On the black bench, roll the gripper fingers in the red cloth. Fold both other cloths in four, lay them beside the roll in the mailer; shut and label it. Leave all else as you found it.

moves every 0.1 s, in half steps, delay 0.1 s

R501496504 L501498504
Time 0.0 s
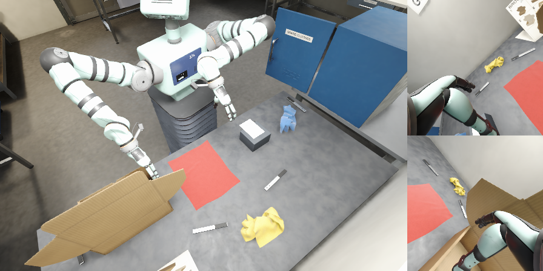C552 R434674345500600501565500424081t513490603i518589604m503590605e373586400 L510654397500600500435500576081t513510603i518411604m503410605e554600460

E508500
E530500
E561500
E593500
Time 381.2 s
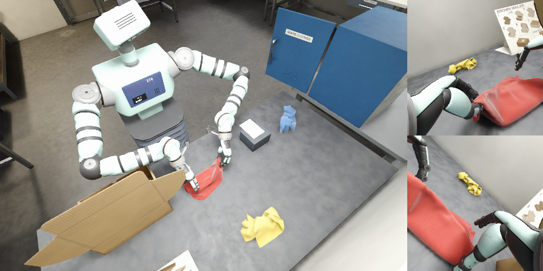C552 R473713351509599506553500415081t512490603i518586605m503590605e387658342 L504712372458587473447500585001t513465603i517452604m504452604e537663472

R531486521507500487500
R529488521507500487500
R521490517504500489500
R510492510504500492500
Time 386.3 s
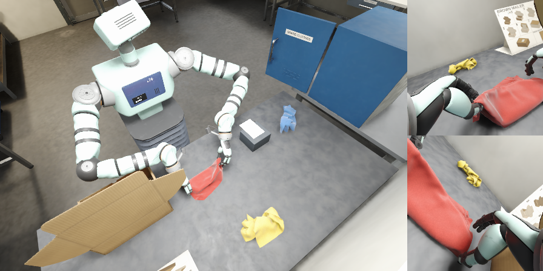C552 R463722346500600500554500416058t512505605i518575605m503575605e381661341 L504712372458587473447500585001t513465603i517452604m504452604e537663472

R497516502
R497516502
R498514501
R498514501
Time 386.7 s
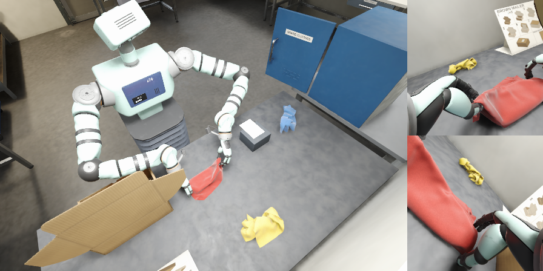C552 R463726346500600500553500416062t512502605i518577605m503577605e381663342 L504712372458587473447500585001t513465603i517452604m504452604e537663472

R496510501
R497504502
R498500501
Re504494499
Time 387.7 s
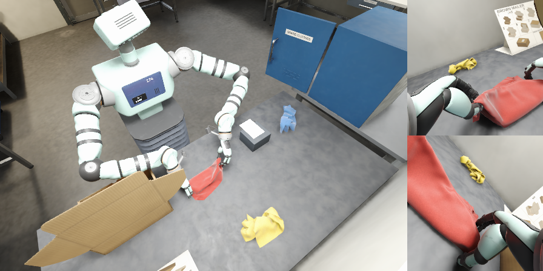C552 R463728346500600500553500415057t513505605i518574605m503575605e382664342 L504712372458587473447500585001t513465603i517452604m504452604e537663472

R500498500m500497500
Rt500503500i500497500m500499500
Rt501508500i500495500m500498500
R497496500t501509500i500494500m500497500
R499498498t501512499i500492500m500495500
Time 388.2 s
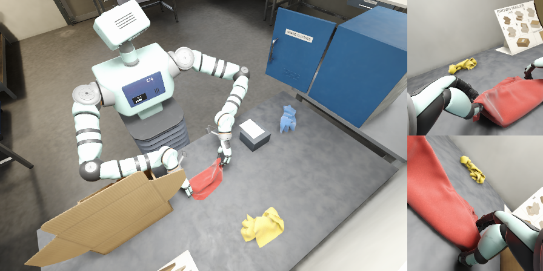C552 R463728346500600500553500416050t513509605i518570605m503573605e382664342 L504712372458587473447500585001t513465603i517452604m504452604e537663472

R499498498t500511499i500492500m500494500
Rt500507499m500495500
Ri500496500m500495500
hold
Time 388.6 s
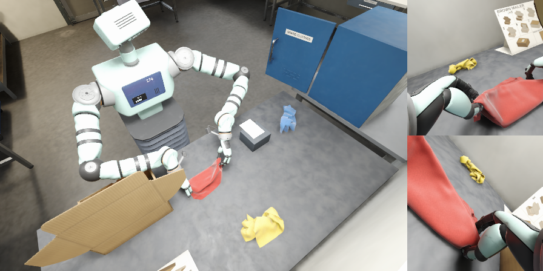C552 R463728346500600500554500416032t513519604i518562605m503567605e382664342 L504712372458587473447500585001t513465603i517452604m504452604e537663472

Rt500498501i500499500
R498498501t500494501i500503500m500501500
Rt499492501i500505500m500503500
Ri500506500
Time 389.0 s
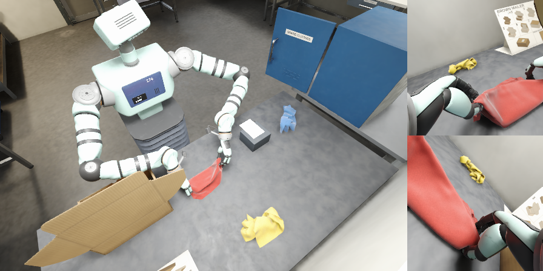C552 R463728346500600500553500416036t513516604i518564605m503565605e382664342 L504712372458587473447500585001t513465603i517452604m504452604e537663472

Rt500494500i500505500
Rt500495500i500502500
hold
Rt500501500i500497500m500498500
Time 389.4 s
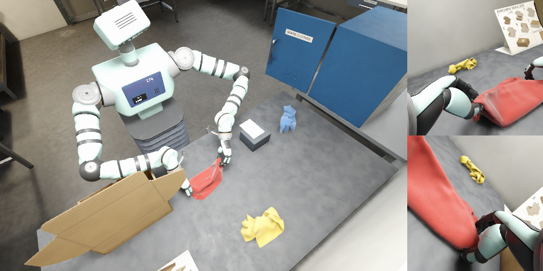C552 R463728346500600500553500416044t513510605i518568605m503567605e382664342 L504712372458587473447500585001t513465603i517452604m504452604e537663472

R499498498t500506500m500499500
Rt501511499i500495500m500497500
Rt501515498i500493499m500497499
R499498498t501513498i500493499m500496499
Rt500510498i500493499m500495499
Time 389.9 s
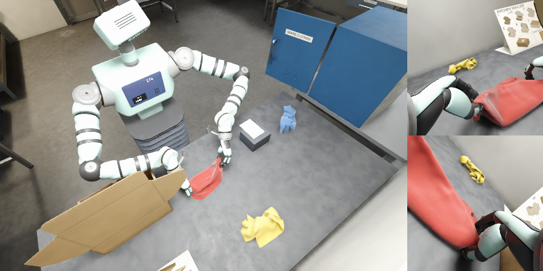C552 R463728345500600500553500416029t513521604i518562605m503564605e382664342 L504712372458587473447500585001t513465603i517452604m504452604e537663472

R500496500t500506499i500494500m500495500
Rt500505499i500495500m500495500
Rt500504499i500496499m500496500
Rt500504499i500496499m500496500
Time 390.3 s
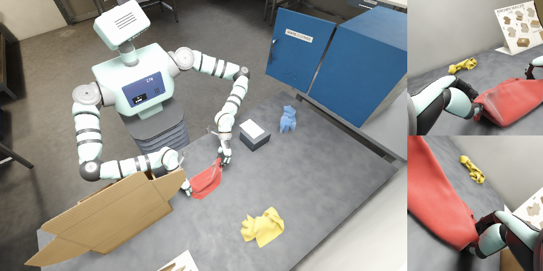C552 R463728345500600500553500415014t514529602i518555604m503558604e382664342 L504712372458587473447500585001t513465603i517452604m504452604e537663472

R499498498t500504500m500497500
Rt500503500i500497500m500497500
R500496500t500503500i500497500m500497500
R500496500t500503500i500497500m500497500
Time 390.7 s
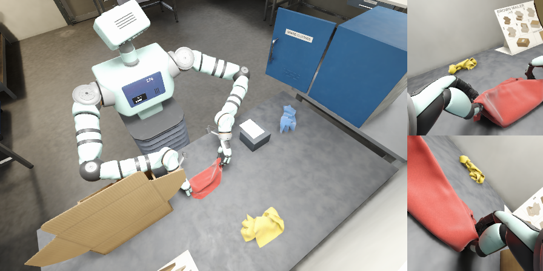C552 R464728345500600500553500415007t514533602i518552604m503555604e382664342 L504712372458587473447500585001t513465603i517452604m504452604e537663472

R499496498t500503499i500497499m500497499
Rt500503499i500497499m500497499
Rt500503499
Ri500498500
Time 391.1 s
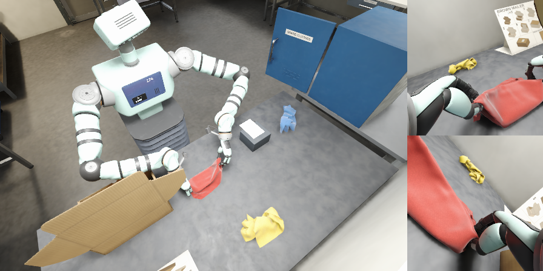C552 R464728344500600500553500415000t514537601i518547603m503550603e382663342 L504712372458587473447500585001t513465603i517452604m504452604e537663472

hold
R500498500m500499500
R499498498t500502500
R499496498i500498500
Rm500499501
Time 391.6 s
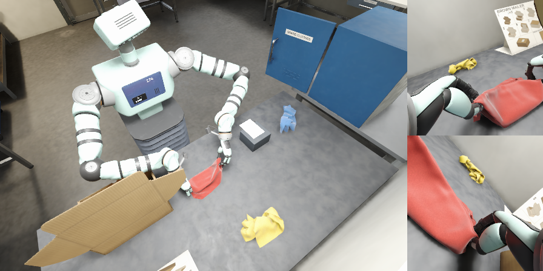C552 R464728344500600500553500416000t513538601i518547603m503549603e382663342 L504712372458587473447500585001t513465603i517452604m504452604e537663472

Rt500502499m500498500
Rt500503499i500497499
Rm500498500
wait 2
Rt501503499i499497499
hold
Rm500499500
hold
Ri500496499
hold
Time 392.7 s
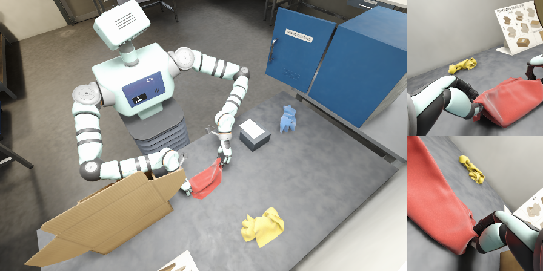C552 R464728344500600500553500416000t513538602i517546604m503546604e382663342 L504712372458587473447500585001t513465603i517452604m504452604e537663472

Rt501504499
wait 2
R498496501t501503499
R498492501t500502499i500497499
R498488501t500502500
R498486501
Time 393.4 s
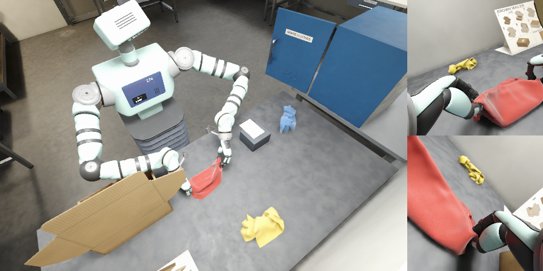C552 R464727344500600500553500415000t513538602i518546604m503546604e382663342 L504712372458587473447500585001t513465603i517452604m504452604e537663472

R500484503t501502500
R500482503
R500482503
R498484501
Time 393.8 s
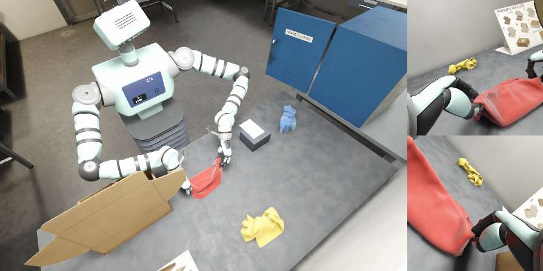C552 R465724344500600500553500416000t513538603i518546604m503546604e382662341 L504712372458587473447500585001t513465603i517452604m504452604e537663472

R498484501
R498484504
R498484504
R498482501
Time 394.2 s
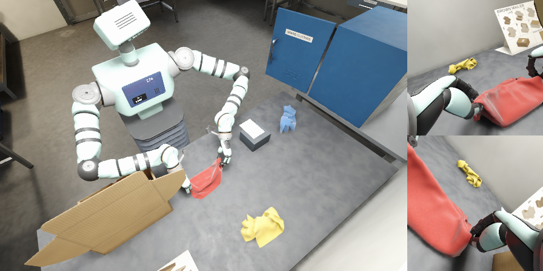C552 R465721344500600500554500416000t513538603i518546604m503546604e382660341 L504712372458587473447500585001t513465603i517452604m504452604e537663472

R498482501
R498484504
R498484504
R498482504
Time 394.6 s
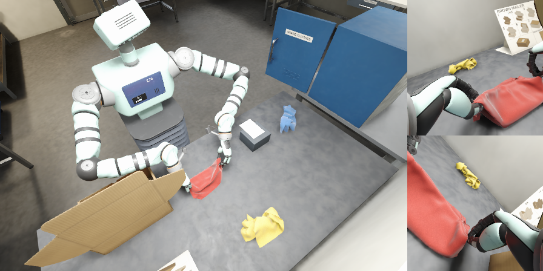C552 R465718345500600500553499416000t513538603i518546604m503546604e382658340 L504712372458587473447500585001t513465603i517452604m504452604e537663472

R496482505
R498484504
R498484504t500496502i500501501m500500501
R498484504t500499502i500499501m500497501
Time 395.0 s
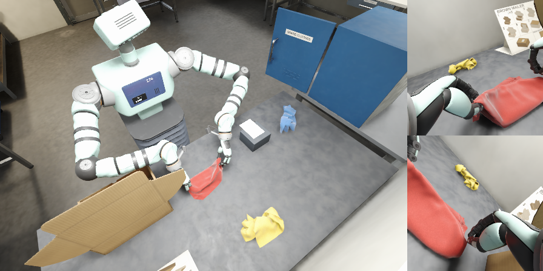C552 R465714345500600500553500415000t513537603i518546604m503546604e382657340 L504712372458587473447500585001t513465603i517452604m504452604e537663472

R497488502i500498501
R498492501i500496500m500496500
R498494501i500497500m501500500
Rt500506498i500497499m500499499
